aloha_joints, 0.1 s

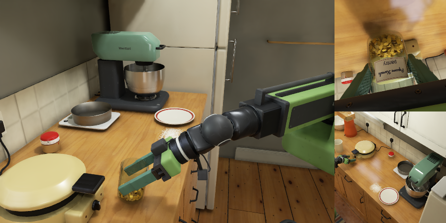R joints -88 48 -38 -43 50, 181 751 995, 45 71 -54, -83 55 4, 69. Torso joints 634. Camera -339 957 1417, 78 -49 -39, -53 -85 -1
[-1.541, 0.048, -0.671, -0.757, 0.873, 0.63, 0.634]

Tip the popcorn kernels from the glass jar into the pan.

[-1.435, 0.032, -0.597, -0.732, 0.866, 0.54, 0.635]
